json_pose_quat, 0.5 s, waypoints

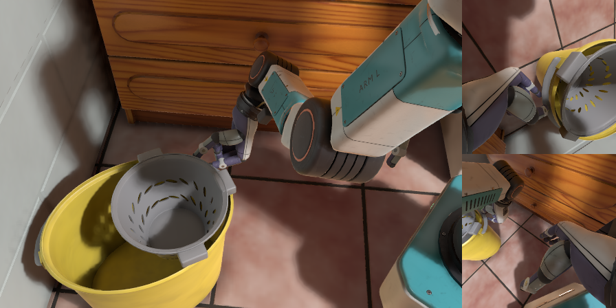R 259 11 341, 9 59 -80, 73 -58 -35, 93, tips 15 -10 122, 21 103 119, 4 105 123, -13 105 119, -28 101 98. L 529 174 227, 53 79 -31, 35 13 93, 4, tips 16 -30 122, 15 -66 123, 6 -33 81, -8 -30 73, -18 -32 64. Camera 117 579 1017, 38 -46 -80, -77 -63 -1
{"right": {"position": [0.259, 0.011, 0.341], "rotation": [0.271, -0.874, -0.370, -0.164], "gripper": 0.093, "thumb": [0.015, -0.010, 0.122], "index": [0.021, 0.103, 0.119], "middle": [0.004, 0.105, 0.123], "ring": [-0.013, 0.105, 0.119], "little": [-0.028, 0.101, 0.098]}, "left": {"position": [0.529, 0.174, 0.227], "rotation": [0.109, 0.319, 0.742, 0.579], "gripper": 0.004, "thumb": [0.016, -0.030, 0.122], "index": [0.015, -0.066, 0.123], "middle": [0.006, -0.033, 0.081], "ring": [-0.008, -0.030, 0.073], "little": [-0.018, -0.032, 0.064]}}

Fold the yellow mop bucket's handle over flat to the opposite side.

{"right": {"position": [0.259, 0.010, 0.341]}, "left": {"position": [0.527, 0.149, 0.237], "gripper": 0.020, "thumb": [0.015, -0.020, 0.122], "index": [0.015, -0.075, 0.123], "middle": [0.006, -0.035, 0.087], "ring": [-0.008, -0.032, 0.078], "little": [-0.018, -0.033, 0.070]}}
